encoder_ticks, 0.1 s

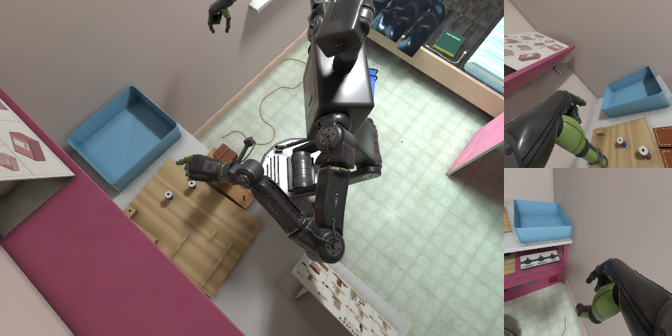R joints 27 93 -29 106 104 -48 15, 438 -399 206, -3 35 -94, 100 3 -2, 27, tips 15 18 125, 15 76 125, 6 44 74, -10 40 66, -21 39 60. L joints 49 82 -28 127 66 -55 33, 475 295 332, 42 -11 -90, -87 24 -44, 71, tips 15 12 123, 15 -104 124, 6 -44 74, -9 -40 66, -21 -39 59. Torso joints 405. Base. Camera 304 646 1261, -1 -36 -93, -100 0 1
2354,3111,1720,3254,3227,1498,2221,27,15,18,125,15,76,125,6,44,74,-10,40,66,-21,39,60,2605,2977,1724,3495,2803,1426,2428,71,15,12,123,15,-104,124,6,-44,74,-9,-40,66,-21,-39,59,405,0,0,2048

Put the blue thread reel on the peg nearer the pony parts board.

2355,3110,1720,3253,3226,1497,2221,27,15,17,125,15,76,125,6,44,74,-10,40,65,-21,39,59,2617,2950,1719,3482,2792,1397,2428,68,15,4,124,15,-99,125,6,-44,73,-9,-40,66,-21,-39,59,405,0,0,2048
